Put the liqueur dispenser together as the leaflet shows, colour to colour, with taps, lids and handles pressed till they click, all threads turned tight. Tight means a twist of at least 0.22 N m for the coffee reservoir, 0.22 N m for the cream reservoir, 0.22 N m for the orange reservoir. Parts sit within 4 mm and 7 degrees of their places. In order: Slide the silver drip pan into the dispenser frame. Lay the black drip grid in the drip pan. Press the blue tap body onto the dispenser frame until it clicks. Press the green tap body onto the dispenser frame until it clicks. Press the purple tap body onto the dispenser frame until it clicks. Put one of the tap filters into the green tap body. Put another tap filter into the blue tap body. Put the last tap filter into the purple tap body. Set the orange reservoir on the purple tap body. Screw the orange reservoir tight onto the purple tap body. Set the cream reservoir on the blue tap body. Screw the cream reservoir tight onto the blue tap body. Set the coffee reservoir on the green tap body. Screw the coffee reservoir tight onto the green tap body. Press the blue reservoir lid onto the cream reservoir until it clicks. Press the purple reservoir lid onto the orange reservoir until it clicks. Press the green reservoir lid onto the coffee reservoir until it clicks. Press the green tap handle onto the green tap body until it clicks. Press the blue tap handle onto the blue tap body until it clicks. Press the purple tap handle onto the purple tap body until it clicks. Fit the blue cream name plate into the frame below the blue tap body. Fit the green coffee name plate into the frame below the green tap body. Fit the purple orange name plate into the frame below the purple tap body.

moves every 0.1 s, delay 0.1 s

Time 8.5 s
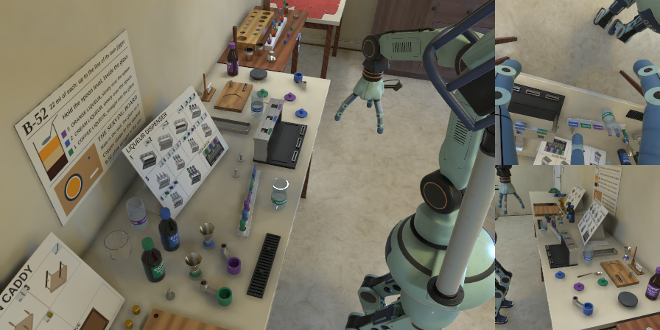C543 R594696528500600501451501413142t500418647i571541647m429541647e629605453

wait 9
R498501501500502500500t500501500i499500500m501500500
R489504508500511500500t500512500i490494500m510494500
R477508517500522500500
R466513526500533500500t500511499i491495499m509495499
R458516532500540500500t500507499i491495499m509495499
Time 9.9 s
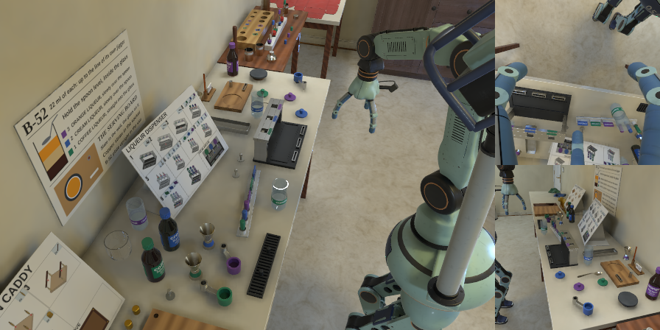C543 R590698531500600501438501422129t500428647i563536647m437536647e626606458

R456516533500543500500t500506500i490495500m510495500
R454516534500544501500t500505500i490494500m510494500
R454515534501545501500t500506500i489494500m511494500
R455515534501544500500t500507500i490494500m510494500
R454514534501544501500t500508500i490494500m510494500
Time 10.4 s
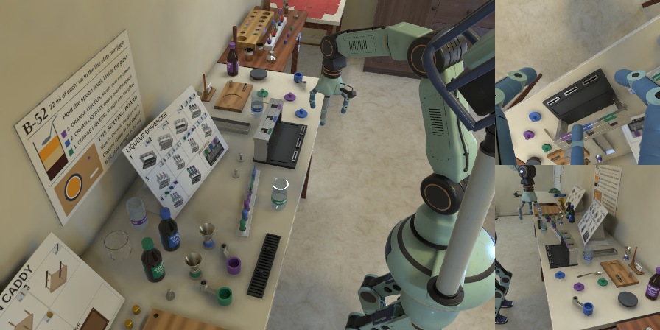C543 R566706549501600500401501490102t500437647i549529647m451529647e610615481

R454514534501545501500t500508500i490494500m510494500
R455514534501544501500t500508500i490494500m510494500
R455514534501544501500t500509500i490494500m510494500
R455516534501544501500t500509500i490494500m510494500
R457518533501542500500t500512500i490494500m510494500
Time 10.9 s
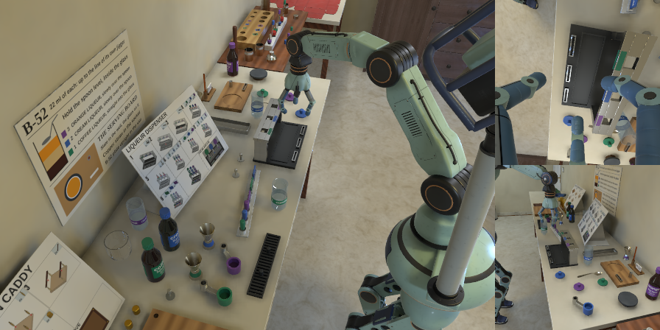C543 R541714568501600500426501567071t500450647i535520647m465520647e593635500

R465520527500535500500t500512500i489494500m511494500
R475519519500525501500t500512500i496497500m504497500
R487510510501513501500t500512500i495497500m505497500
R496503504t500512500
Rt500508498i486492495m514492495
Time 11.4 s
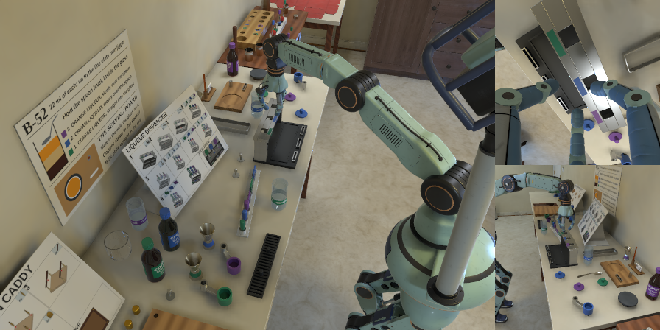C543 R525723580501600500472501596043t500467647i524514647m476514647e581664513

Rt500504500i499499500m501499500
Rt500510496i488493494m512493494
Rt500501501i505503502m495503502 B503497502
B508491507
B514485512
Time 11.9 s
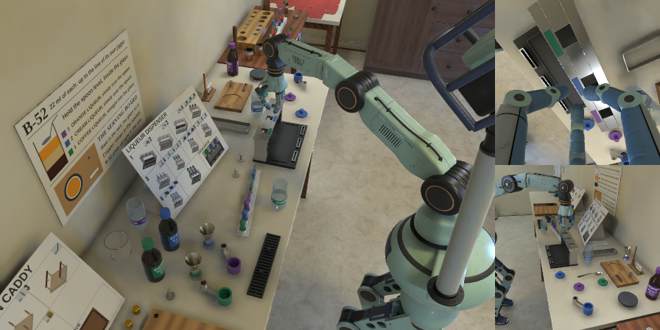C543 R525723580500600500472500596019t500480644i514508643m486508643e580664514

B520480516
B526475519
B530471522
B532469524
B533467526
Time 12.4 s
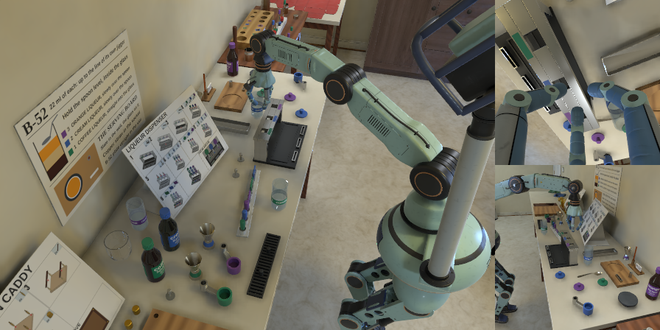C543 R512723589500600500466500594032t500476646i521512646m479512646e572664526

B534465527
B534466527
B534467527
B531470524
B528472522
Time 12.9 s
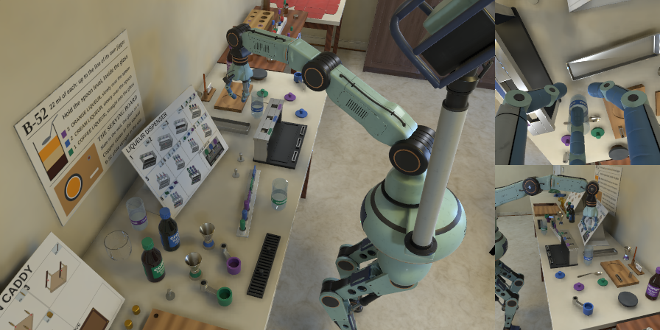C543 R491723601500600500457500590032t500476646i521512646m479512646e557664544

B523477518
B518482514
B512488509
B506493505
hold
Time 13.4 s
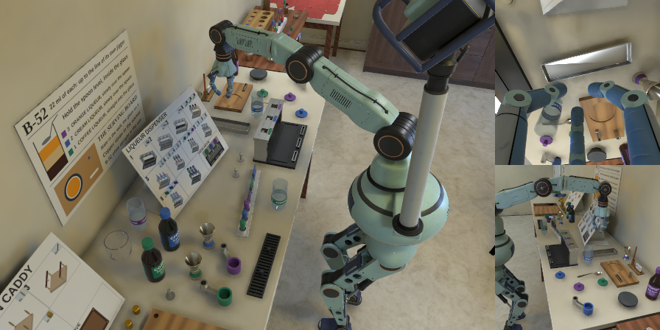C543 R477723608500600500451500587032t500476646i521512646m479512646e546664555

hold
hold
hold
hold
R500500500
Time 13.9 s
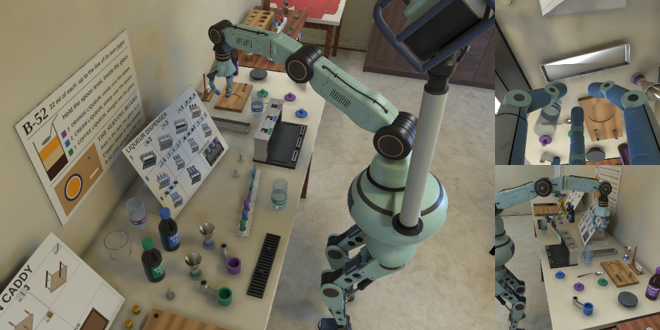C543 R477723608500600500451500587032t500476646i521512646m479512646e546664555

hold
hold
hold
R499509501500509500500
R498518502500519500500
R496527502500528500500
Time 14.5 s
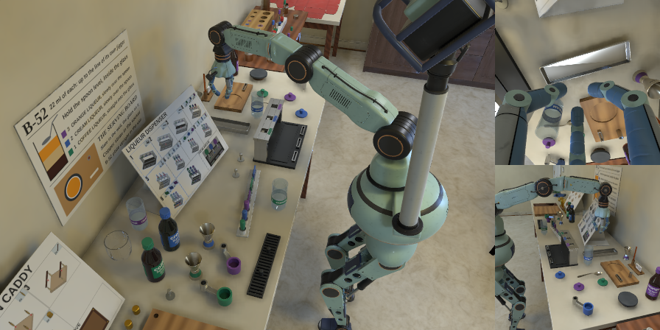C543 R477726608500600500459500591032t500476646i521512646m479512646e546664555

R495533502500534500500
R493537498500534500500
R491537494500532500500
R491532492501525500500
R493526492501518500500
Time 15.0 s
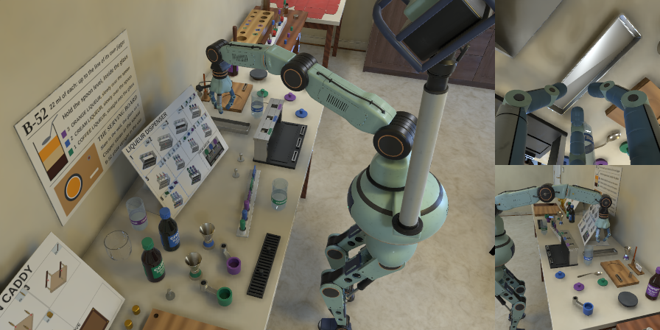C543 R473744607500600500516500599032t500476646i521512646m479512646e543672556

R496515495500509500500
hold
R499499500500500501500
R500499500
hold
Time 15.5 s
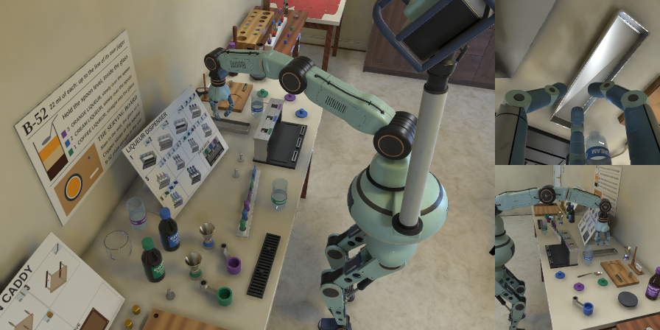C543 R471749605500600500528500596032t500476646i521512646m479512646e541675555

hold
R500511501
R501523501
R501529500
R500528500500501500500
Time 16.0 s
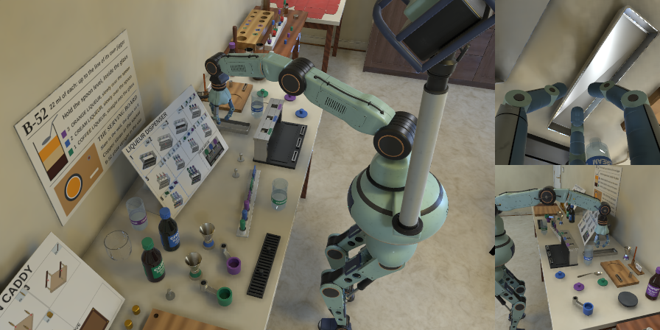C543 R472755605500600500528500596032t500476646i521512646m479512646e541676556

R500524500
R500517500
R500508500
R500502500
hold
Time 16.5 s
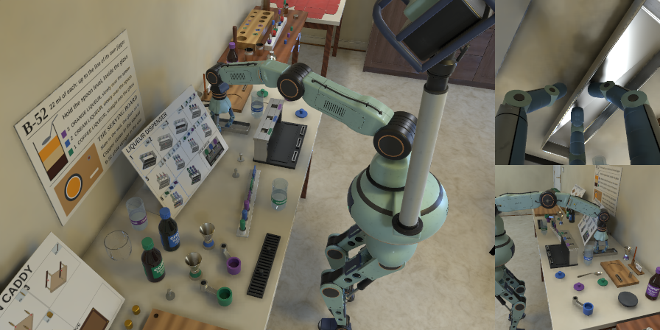C543 R472764605500600500529500596032t500476646i521512646m479512646e540681556

hold
Rt500505500i496498500m504498500
hold
Rt500505500i496498500m504498500
Rt500505500i496498500m504498500
Rt500505500i496498500m504498500
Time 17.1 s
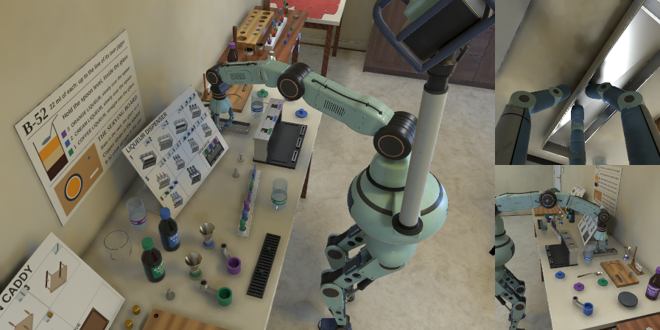C543 R472764605500600500529500596023t500481646i517510647m483510647e540681556

Rt500505500i496498500m504498500
Rt500505500i496497500m504497500
Rt500505500i496497500m504497500
Rt500505500i496497500m504497500
Rt500499500i495497500m505498500
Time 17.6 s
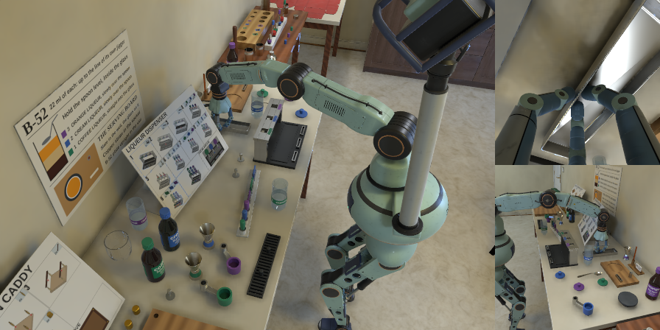C543 R472764605500600500529500596010t500489647i512506647m488506647e540681556

Rt500499500i497499500m505497500
Ri500500499m505497499
Rm505496499
Rt500509496i489494494m510494494
Rt500517491i480488487m518489486
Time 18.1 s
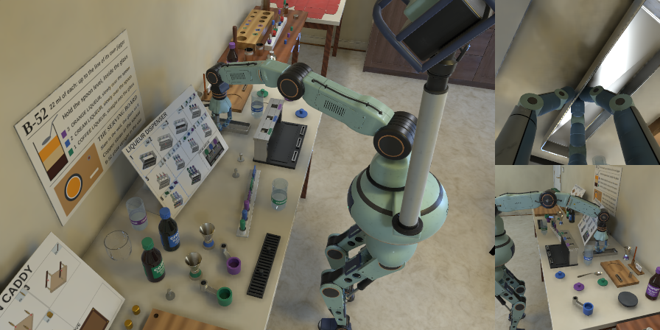C543 R472764605500600500529500596005t500487647i509506646m494504647e540681556

Rt500522486i474485480m524486479
Rt500521487i476486481
hold
hold
R500488500
R502475501
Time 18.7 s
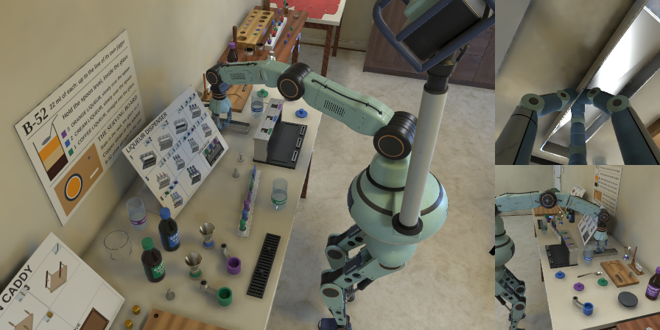C543 R472765605500600500529500596000t500490646i506504645m495503646e540681556

R507460502500499500500
R513449501500497500500
R518443497500493500500
R522445492500489500500
R528450487500482500500
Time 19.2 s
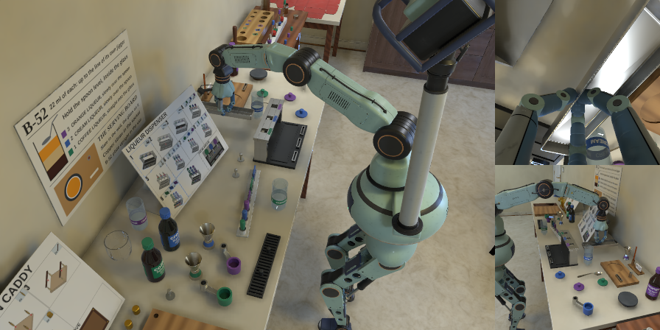C543 R477743605500600500523500597000t500490646i505504645m495503646e545664554

R534461484500476499500
R544472482500470499500
R552481480500467499500
R558487479500466500500
R560492480500465500500
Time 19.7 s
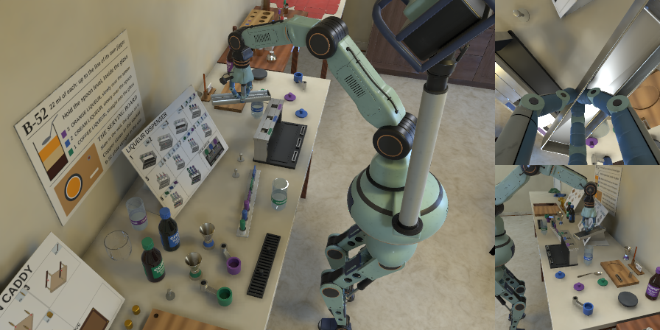C543 R497724596500600501477499597000t500490646i505504645m495503646e561634544

R560496480500466499500
R560498480500466499500
R560501481499467499500
R559505481499469499500
R552512483500472499500
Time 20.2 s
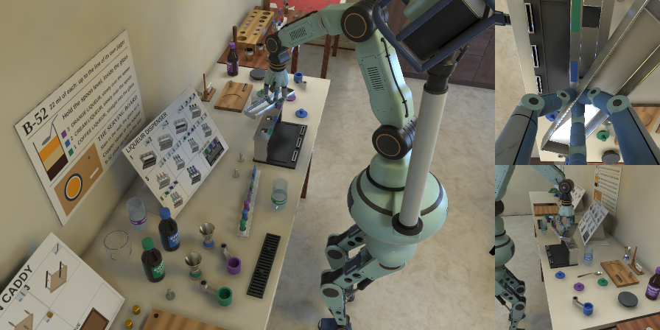C543 R530722585499600501423499564000t500490646i505504645m495504646e582615531

R544520485500476499500
R531530489500483499500
R517538494500490499500
R501548499500494499500
R489551502
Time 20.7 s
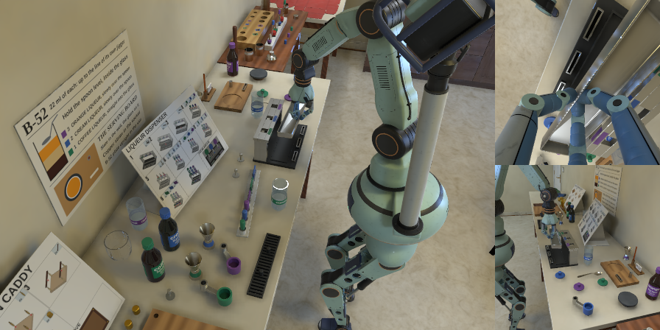C543 R550735578500600501405499531000t500490646i505504645m495503646e588612528

R486545503
R488533503
R493517501
hold
hold
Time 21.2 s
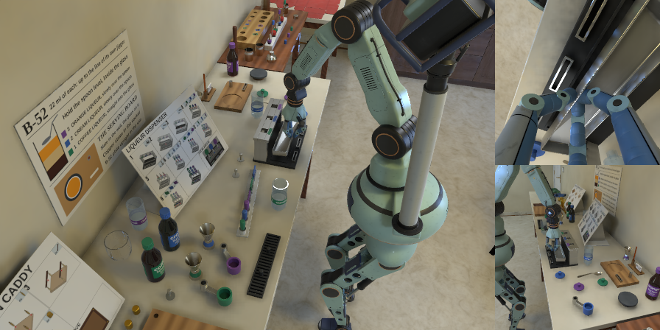C543 R545756579500600500404500529000t500490646i505504645m495504646e576622540

hold
R501504498499499502500
R501508496498499503500
R501509497
R500507500500500501500
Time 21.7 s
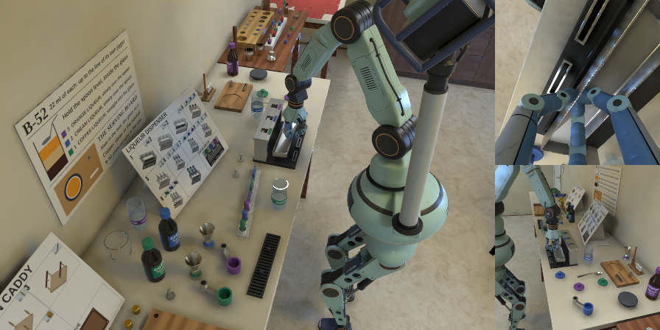C543 R545758578498600499404498528000t500490646i505504645m495504646e576622541

R501505501
R501503503501500500500
R500502502502500500500
R498502501503500500500
R496501501
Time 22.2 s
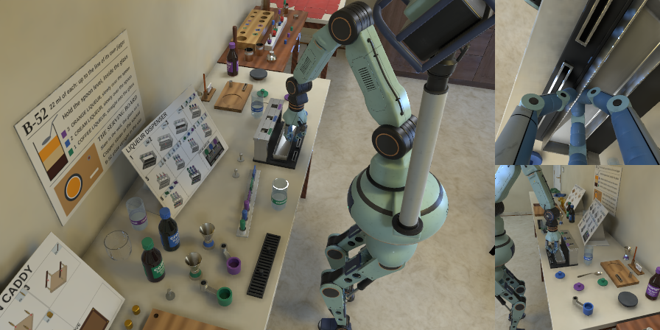C543 R545760579498600500404498528000t500490646i506504645m495504646e574624542

R496501501
R498502501
R499503501
R500503500
R501503499
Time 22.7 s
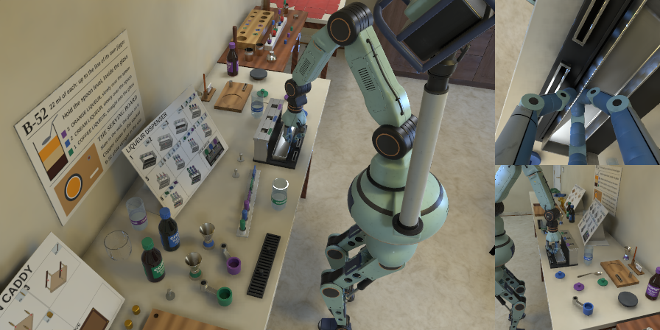C543 R545762579498600502404497528000t500490646i505503645m495503646e573624542

hold
R501502500i477486482
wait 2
Rt500510495i488492492m513492491
Rt500499500i499500500m501500500
Rt500498500i502501500m498501500
Rt500496500i503501500m497501500
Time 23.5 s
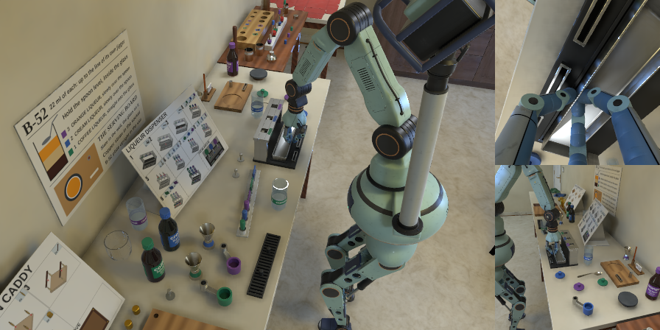C543 R545762579497600502404497528002t500489646i506505645m494505646e573624542

Rm498501499
hold
Rm498500500
hold
Rt500501500m498500501
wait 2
R500490499t500492500i511505500m486506501
R500478497t500491501i514507501m483507501
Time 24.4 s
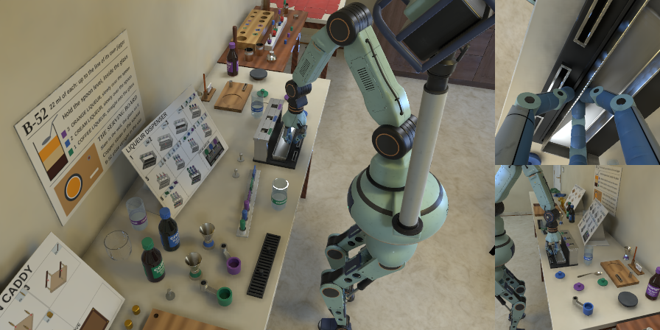C543 R545762579497600502404497528006t500487646i508506645m492506645e573625543

R497467486i512506501m488505501
R494461472i505503501m496502500
R491462458500500499500t500498500i500500501m501500500
R489467447
R488472442
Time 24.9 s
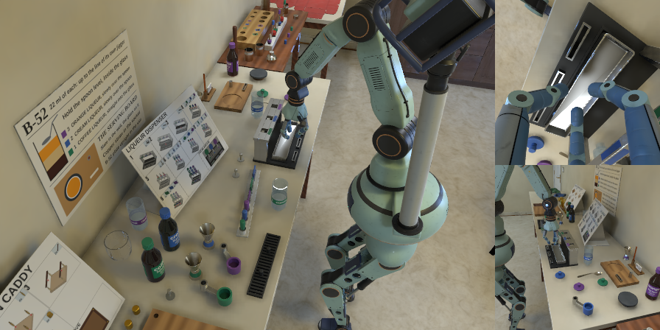C543 R542745567498600503404497528031t500478647i521512646m479512647e582614528

R488476440m501500500
R487480438
R486483436498500499500
R486486436
R486489436
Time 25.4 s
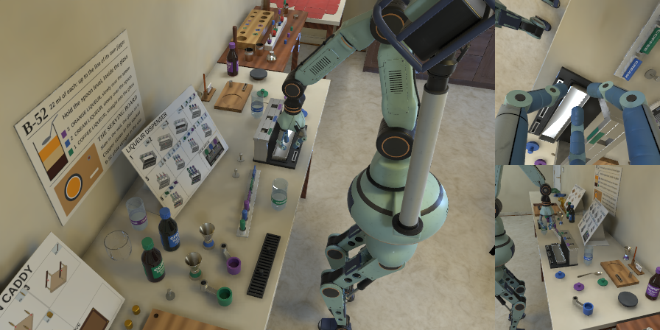C543 R535733534499600503404498529030t500477646i520511647m480511646e593608512

R485492435
R486495436
R486498435
R485500433498500499500
R485505434
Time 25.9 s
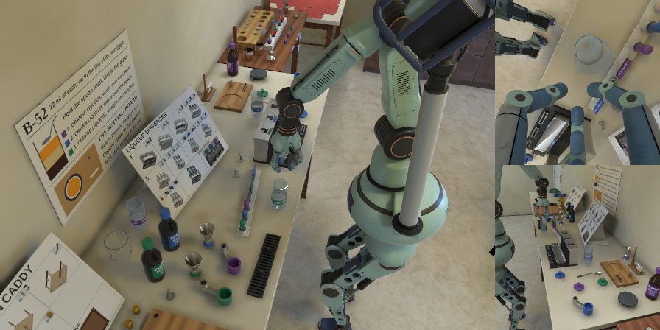C543 R528728500499600502404498529030t500477646i520511647m480511646e593608507

R485509434
R486515435
R487521437
R488528439
R489531443498501500500
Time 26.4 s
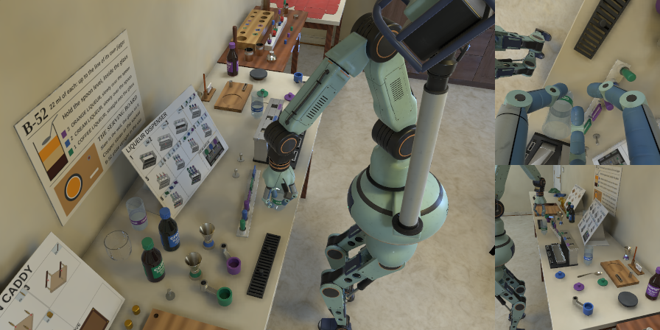C543 R520734466500600502404499529030t500477646i520511647m480511646e578614495

R491530454
R493526468
R496516484
R499506495
hold
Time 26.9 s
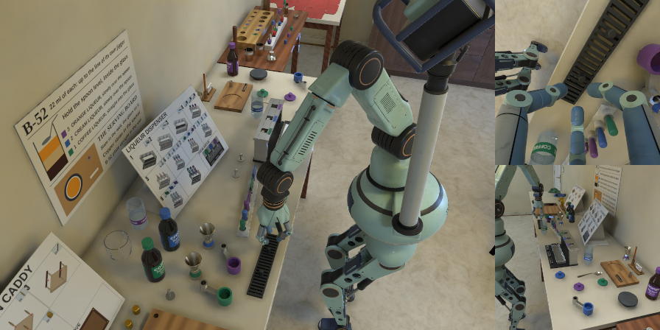C543 R516747445500600500404500530030t500477646i520511647m480511646e566624481

R500500500500500500500
hold
hold
R497511501i499500500
R495523501t500505498i492496497m507496497
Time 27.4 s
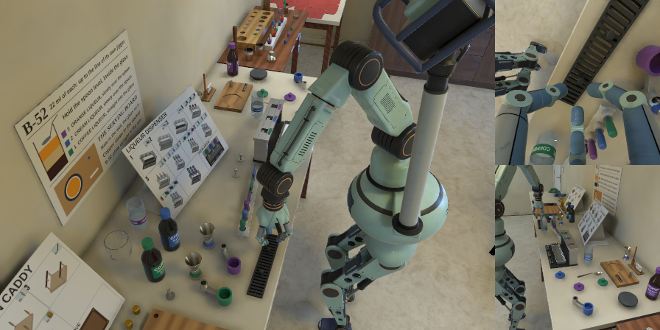C543 R516748444500600500404500530030t500477646i520511647m480511646e566624481

R495529500t500502500i498499500m502499500
R497529500t500507497i491494495m509495496
R499524500t500498501i501500501m498501501
R500517500t500499501i503501501
R500508500
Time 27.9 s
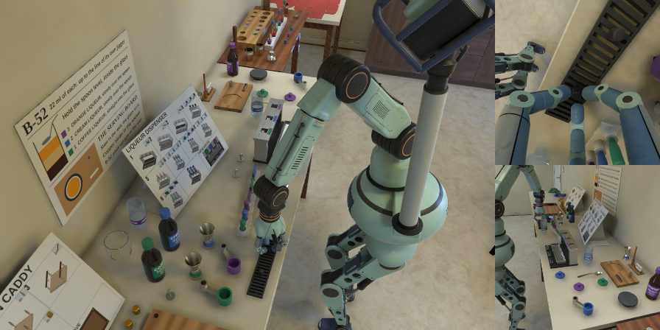C543 R514761445500600500404500530017t500482645i513507644m486508644e558631477

hold
Rm499500501
hold
Rt500505500i496498500m503498500
Rm504498500
Rt500505500m504498500
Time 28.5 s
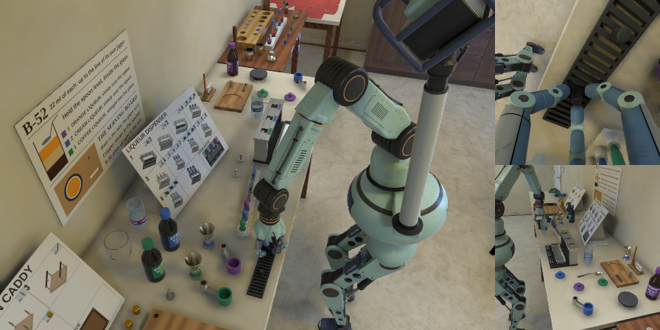C543 R514763445500600500404500530022t500482647i516509646m483510646e557632476

Rt500505500i496498500m504498500
Rt500505500i496498500m504498500
Rt500505500i496498500m504498500
Rt500505500i496498500m504498500
Rt500503499i496498498m504497498
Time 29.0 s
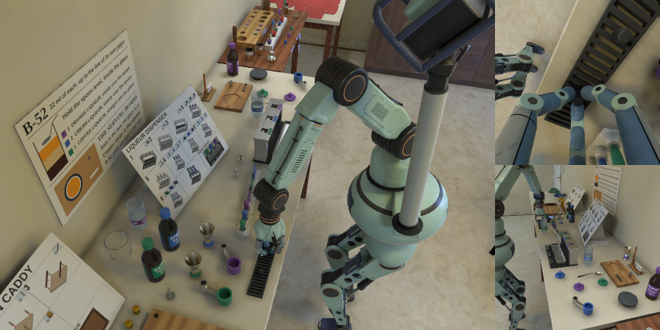C543 R514763445500600500404500530011t500488647i512507647m488507647e557632476

Rt500511494i486492491m514492491
Rt500518488i477487483m523486483
Rt500520487i475485481m525485481
hold
Ri476486482
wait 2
R501489500
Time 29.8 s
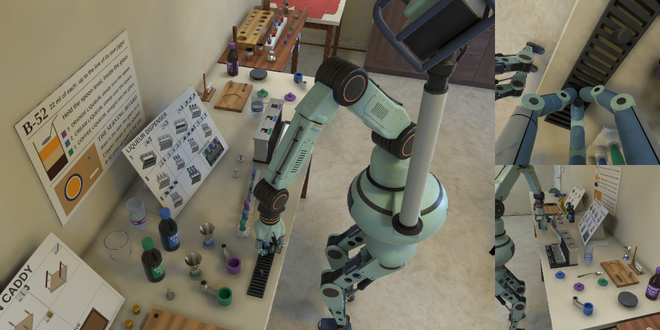C543 R514763445500600500404500530007t500490646i510506646m489506646e557632476

R501475502
R503461509500499500500
R505451516
R506446524
R507446531500501500500
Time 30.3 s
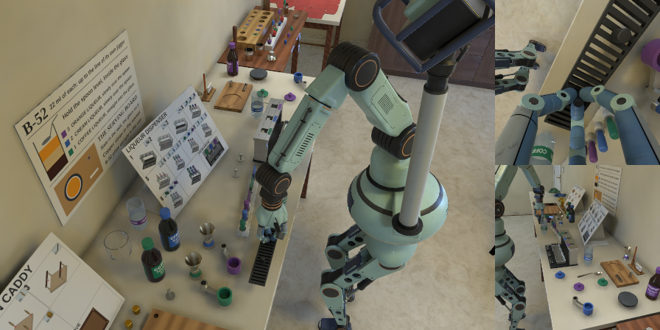C543 R515747448500600500404500529007t500490646i510506646m489506646e566623483

R509449539500501501500
R510455546500501502500
R511467553501501502500
R511477558501500503500
R511485562501500503500
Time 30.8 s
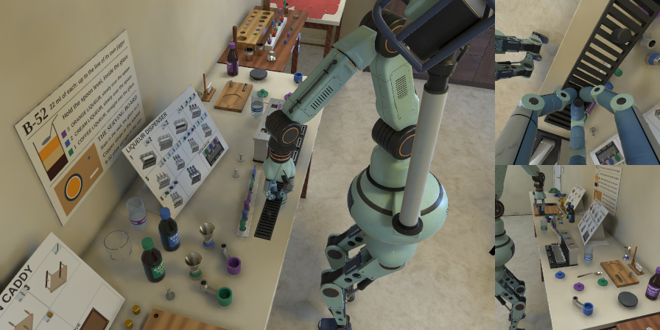C543 R520723470497600500405497530007t500490646i510506646m489506646e587610500

R512491564501500503500
R513496563501500503500
R513498563
R513501564501500502500
R513504564501500503500
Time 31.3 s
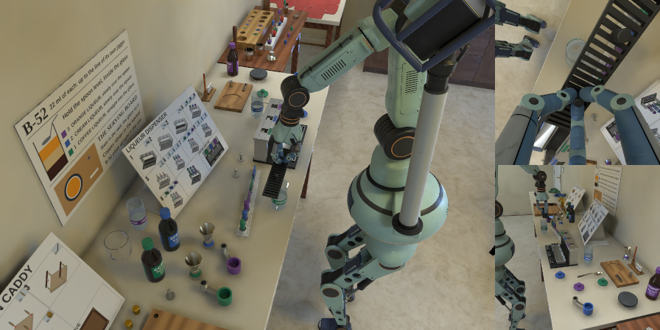C543 R527718504491600500405492530007t500490646i510506646m489506646e604606508

R515506565501500503500
R515509564501500503500
R515513563501500503500
R516517563501500503500
R516520561502500503500
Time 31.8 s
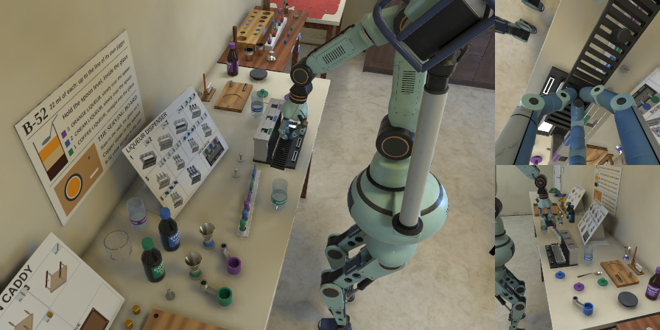C543 R535722538485599499405486529007t500490646i510506646m489506646e605605508

R516523561502500503500
R514527559501500503500
R512530559501500503500
R509533557
R505534553501500501500
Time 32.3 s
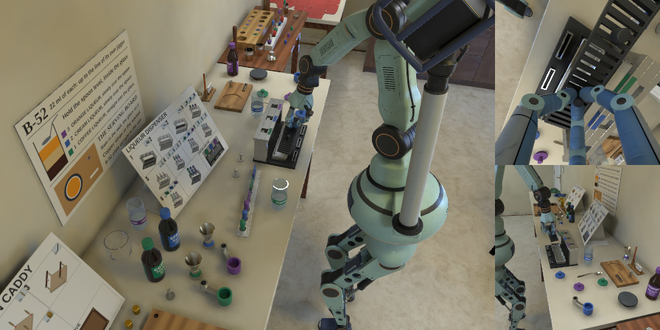C543 R543734570480598499406481529007t500490646i510506646m489506646e593610523

R500532543
R498526530
R498515515
R499506506
R500501501501501500500
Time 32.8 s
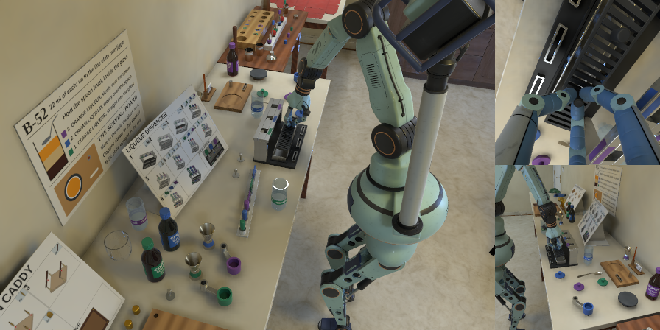C543 R544748589479598500406480528007t500490646i510506646m489506646e583619541

hold
hold
R498505501504501500500
R496510503508502501500
R497512502506502501500
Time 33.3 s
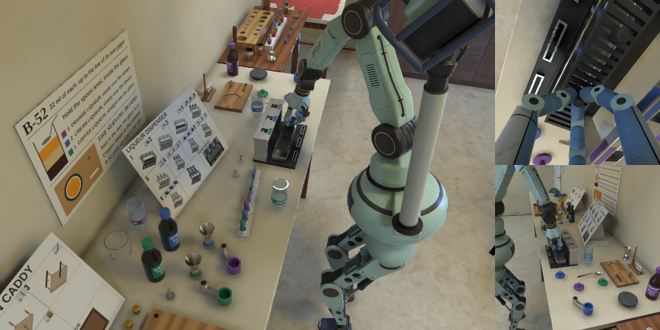C543 R544749589479598503407479529007t500490646i510506646m489506646e583619541

R499510500
R500507498500500500500
R500504497499500500500
R501504498498500501500
R502504500497500501500
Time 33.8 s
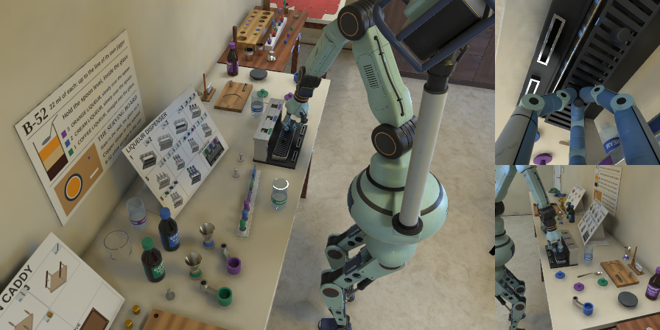C543 R543754589478597508407477530007t500490646i510506646m489506646e581621543

R503503500t500518489i476487482m525486482
R503502500499500500500
R501505500498500496500
R498509501497500491500
R495509501496500486500
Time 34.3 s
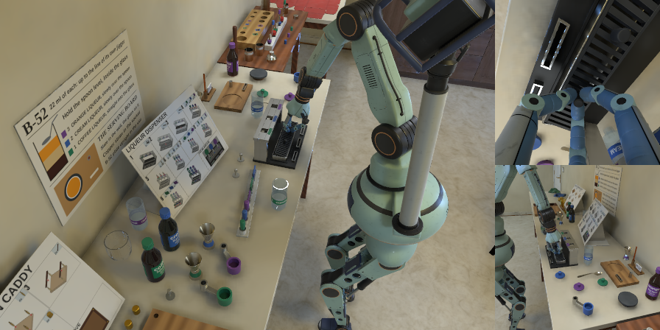C543 R544756589479598505407479531007t500490646i510506646m489506646e580622545

R494507502496500485500
R496503502498500490500
R499501501499500496500
hold
hold
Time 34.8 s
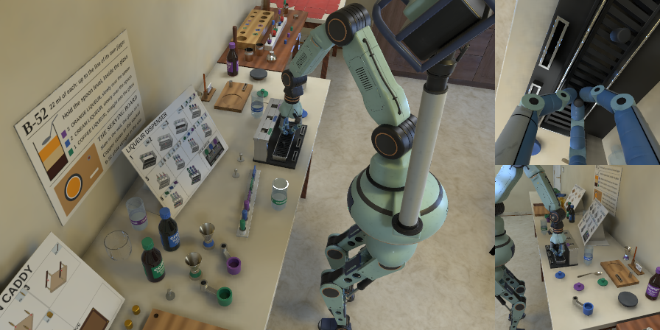C543 R542759590498600499405499531007t500490646i510506646m489506646e573627547

Rt500514492i481490487m519489487
Rt500505497i493496496m507496496
Rt500499500i501500500m499500500
Rt500497500i503502500m497502500
Rt500497500
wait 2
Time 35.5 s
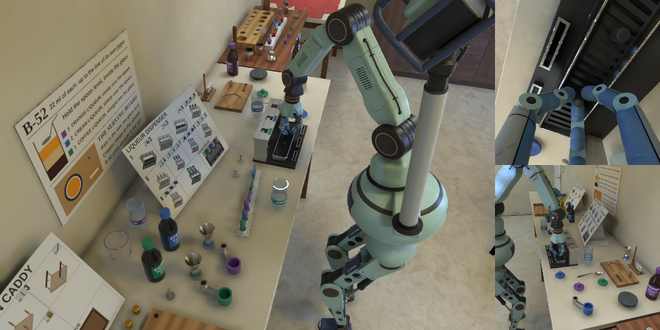C543 R543759590498600499405498531013t500487646i513507646m487508646e574627548

Rt500498500
Rt500497500i501500500
Ri501500501
Rm499500501
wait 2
R500490500t500487501i511506500m489506500
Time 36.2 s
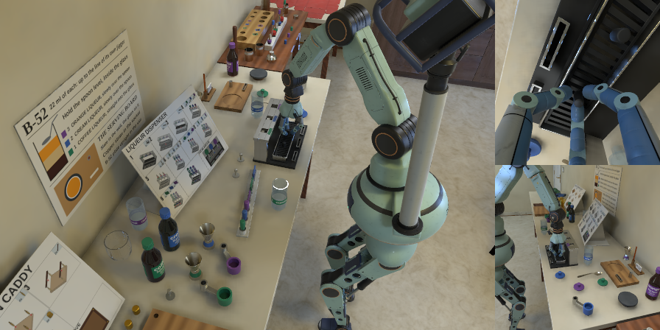C543 R543759590498600499405498531017t500484646i514508647m485509647e574627548

R501480502t500476501i521512500m480512500
R507475509
R514473519
R519475532500499500500
R522479541500498499500
